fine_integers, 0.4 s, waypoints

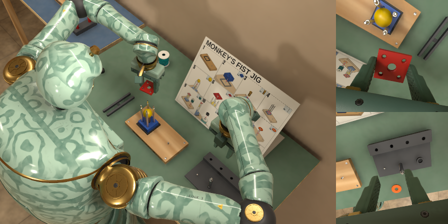R 400 -294 196, -2 1 -100, -2 -100 -1, 42. L 408 75 169, 0 0 -100, -29 96 0, 51. Base. Camera -83 -549 1158, 39 41 -83, 73 -68 1
40002,-29384,19596,-31301,239,323,4238,40772,7480,16883,-4604,31034,-3,5136,0,0,0

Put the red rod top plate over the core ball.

39999,-29390,19601,-31297,237,314,4238,35925,2972,20034,-437,31426,-40,4146,-1,3,0
